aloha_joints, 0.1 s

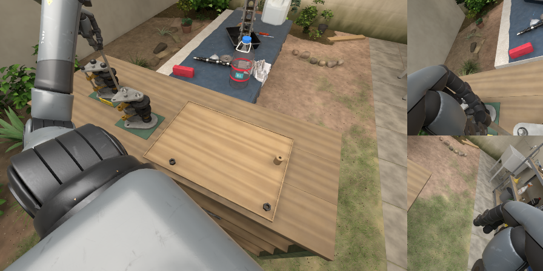R joints 5 135 -29 134 70 -17 62, 486 -380 332, 0 0 -100, 100 0 0, 96, tips 17 -13 122, 29 106 123, 6 107 125, -18 107 121. L joints -13 56 58 101 42 -97 17, 300 740 415, 1 0 -100, -63 -78 0, 3, tips 16 -32 123, 25 -59 125, 6 -45 63, -14 -43 56. Torso joints 815. Base. Head 43 54. Camera 103 51 721, 43 40 -81, 68 -73 0
[-0.229, 0.982, 1.016, 1.767, 0.738, -1.694, 0.305, 0.03, 0.016, -0.032, 0.123, 0.025, -0.059, 0.125, 0.006, -0.045, 0.063, -0.014, -0.043, 0.056, 0.084, 2.360, -0.498, 2.338, 1.216, -0.297, 1.091, 1.00, 0.017, -0.013, 0.122, 0.029, 0.106, 0.123, 0.006, 0.107, 0.125, -0.018, 0.107, 0.121, 0.815, 0.000, 0.000, 0.000, 0.752, 0.941]

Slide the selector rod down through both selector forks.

[-0.243, 0.962, 1.029, 1.768, 0.731, -1.682, 0.286, 0.00, 0.024, -0.058, 0.113, 0.023, -0.033, 0.112, 0.006, -0.045, 0.063, -0.013, -0.042, 0.057, 0.081, 2.358, -0.496, 2.335, 1.217, -0.298, 1.089, 1.00, 0.017, -0.013, 0.122, 0.029, 0.106, 0.124, 0.006, 0.107, 0.125, -0.018, 0.107, 0.121, 0.815, 0.000, 0.000, 0.000, 0.751, 0.941]
